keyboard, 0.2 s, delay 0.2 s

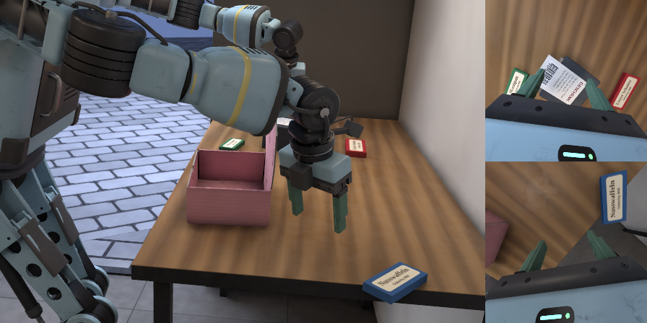R 146 379 863, 17 97 19, 71 1 -70, 78. L 136 354 1622, 2 96 27, 100 0 -6, 79. Base. Camera 480, 2 32 95, 100 -5 0

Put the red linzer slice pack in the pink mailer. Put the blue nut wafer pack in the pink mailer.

B 54 11 -2.0
